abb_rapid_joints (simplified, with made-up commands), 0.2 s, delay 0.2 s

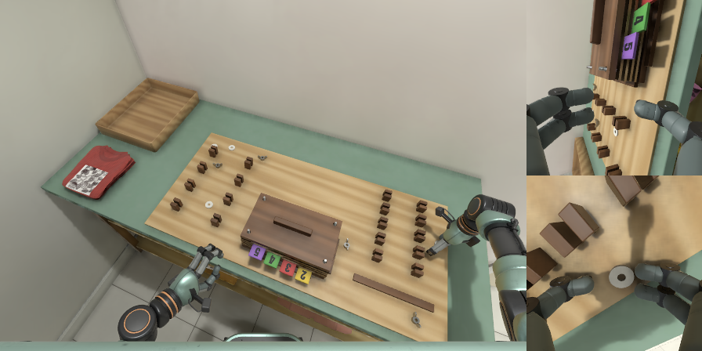R joints 15 36 48 37 -71 34, 425 -560 834, 0 0 -100, 53 -85 0, 40, tips 0 -29 129, 12 28 130, -12 28 130. L joints -40 3 109 82 -34 -82, 346 116 946, 73 -57 -38, -41 8 -91, 40, tips 0 29 130, 12 -28 131, -12 -28 130. Torso joints 890. Base. Head 0 54. Camera 124 -2 1641, 58 0 -81, 0 -100 0
T_ROB_R: MoveAbsJ [15.1,35.6,48.3,36.6,-70.9,33.9], v10, fine, tool0;
T_ROB_R: g_MoveTo 40.1;
T_ROB_R: Set_thumb [0.0,-29.1,129.4];
T_ROB_R: Set_index [11.5,28.2,130.4];
T_ROB_R: Set_middle [-11.5,28.1,130.4];
T_ROB_L: MoveAbsJ [-39.5,3.1,109.5,81.8,-34.5,-82.1], v10, fine, tool0;
T_ROB_L: g_MoveTo 39.9;
T_ROB_L: Set_thumb [0.0,28.9,129.7];
T_ROB_L: Set_index [11.5,-28.2,130.7];
T_ROB_L: Set_middle [-11.5,-28.0,130.3];
Set_torso [889.5];
Set_base [0.0,0.0,0.0];
Set_head [0.0,54.4];

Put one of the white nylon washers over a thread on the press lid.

T_ROB_R: MoveAbsJ [16.3,35.0,45.7,36.0,-69.6,32.8], v60, fine, tool0;
T_ROB_R: Set_thumb [0.0,-28.9,129.4];
T_ROB_R: Set_index [11.5,28.3,130.4];
T_ROB_R: Set_middle [-11.5,28.8,130.6];
T_ROB_L: Set_thumb [0.0,28.7,129.7];
T_ROB_L: Set_index [11.5,-28.5,130.6];
T_ROB_L: Set_middle [-11.5,-28.2,130.3];
Set_base [0.0,-0.1,0.0];
